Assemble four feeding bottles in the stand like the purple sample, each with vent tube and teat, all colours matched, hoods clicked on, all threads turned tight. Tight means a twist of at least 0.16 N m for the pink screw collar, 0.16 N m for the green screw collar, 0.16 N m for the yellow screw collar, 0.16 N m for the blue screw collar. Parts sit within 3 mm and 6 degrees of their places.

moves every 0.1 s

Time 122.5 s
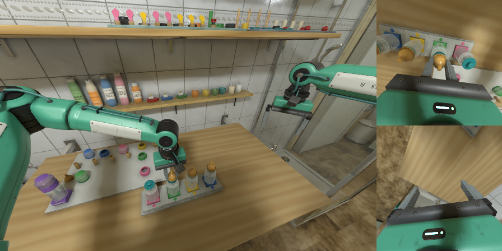C533 R593574358500600500413500549110e641522277 L483614328500600499404500471030e394534319

hold
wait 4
L499502500
L499504500
L499505499
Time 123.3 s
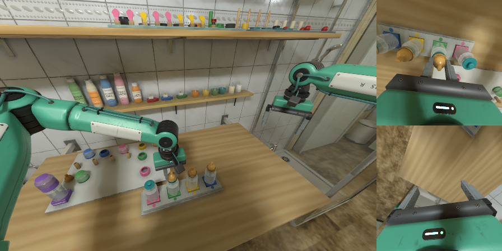C533 R593574358500600500413500549110e641522277 L483615329500600499404500471030e394535320

L500505499
L500503499
L499502499
hold
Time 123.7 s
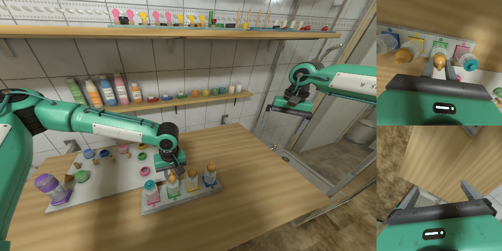C533 R593574358500600500413500549110e641522277 L483617329500600499404500471030e394536320

hold
hold
L499499499500500500517
hold
hold
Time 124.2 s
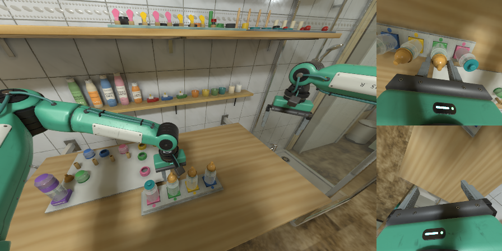C533 R593574358500600500413500549110e641522277 L483617329500600499404500471047e394536320

hold
L499494499
L499485499
L499475499500499500500e497488495
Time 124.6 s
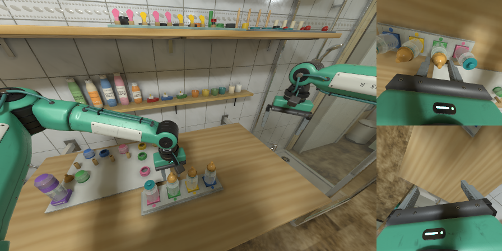C533 R593574358500600500413500549110e642522277 L483614329500600499404500471047e394535319

L497466499500498500500e494481491
L490460500500496500500
L478456501500495500500
L465466503500494500503
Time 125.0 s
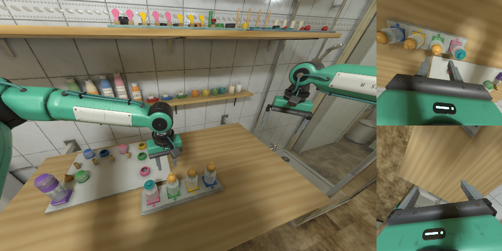C533 R593574358500600500413500549110e641522277 L478597329500600499406500466047e387526313

L454483505500494500500
L447499506500494500500e459510472
L446509507500494500500e460514471
L448513506500494500500e463518471
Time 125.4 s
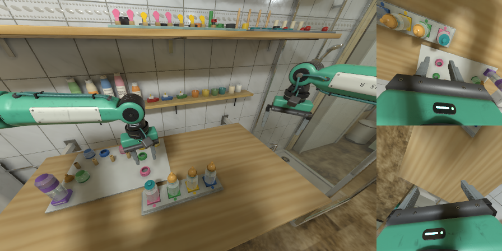C533 R593574358500600500413500549110e642522278 L457595332501600500410501457050e370530300

L448515506500494500500e466520470
L447515505500494501500e469519469
L447515505500495501500
L448515506500495501500
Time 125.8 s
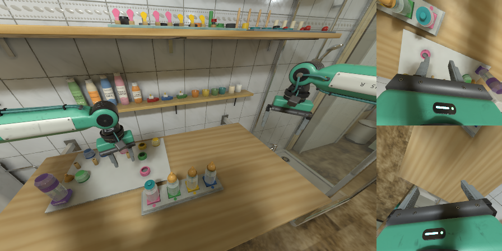C533 R593574358500600500413500549110e642522278 L434601335501600499414501449050e355539285

L449514506500494500500
L448514506500494500500
L448515506500494501500e485514473
L449515506500494501500e487511474
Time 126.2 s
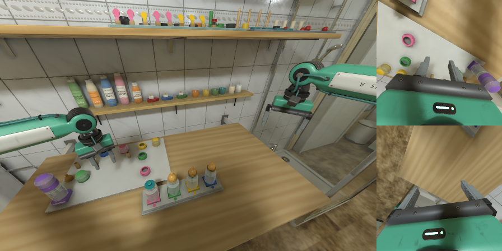C533 R593574358500600500413500549110e642522278 L411608339501600499419501442050e346547271

L449514506500494501500e488513475
L448514505500494501500e491513479
L449514506500494501500e493511482
L449514506501495500500e495510485
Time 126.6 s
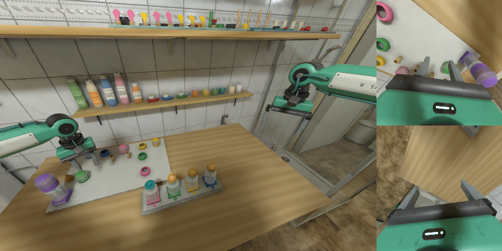C533 R593574358500600500413500549110e642522278 L388615342501600499425500434050e342553261

L449514506501495500500e496508487
L449514505500494501500e497506490
L450515506500494501500e499504496
L453515506501494501500
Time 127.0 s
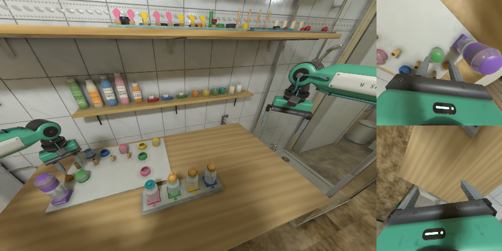C533 R593574358500600500413500549110e642522278 L368621345501600499430500429050e340556256

L458515505501495501500
L466516504500496500500
L476516502500497500500
L486513501501498501500
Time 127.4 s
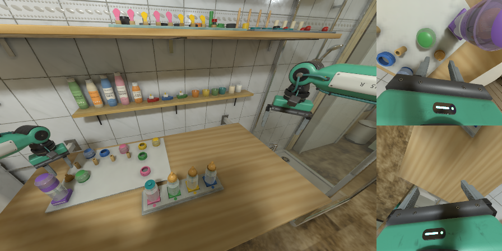C533 R593574358500600500413500549110e642522278 L349630347502600500435501424050e340558256

L494509500501498501500
L499505500
hold
hold
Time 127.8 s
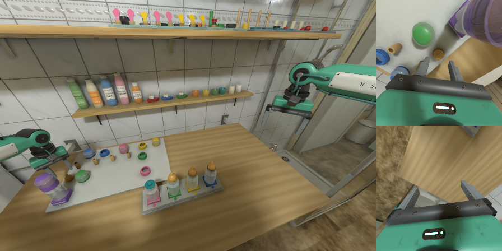C533 R593574358500600500413500549110e642522278 L347633348501600500437501423050e340558256

hold
hold
hold
L502498499
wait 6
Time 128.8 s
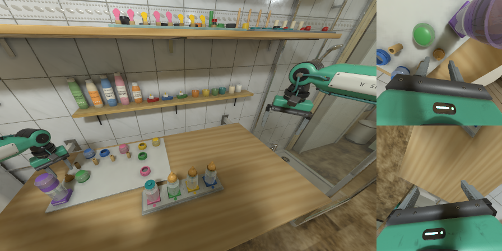C533 R593574358500600500413500549110e642522278 L348633348501600501437501423050e340558256

L501510499
L501520500
L500523500
L500521500
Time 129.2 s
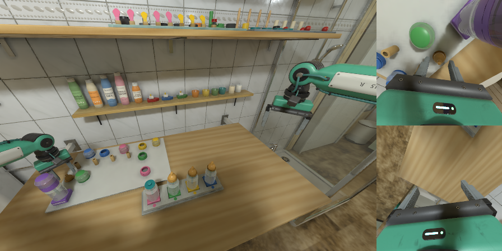C533 R593574358500600500413500549110e642522278 L348640348501600500437501423050e341559258

L501515499
L501509499
hold
L500500499
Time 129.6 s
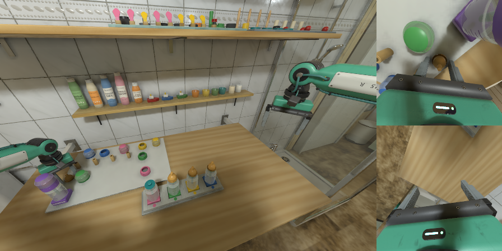C533 R593574358500600500413500549110e642522278 L348645348501600500437501423050e341560259

L500499499500500500471
hold
hold
hold
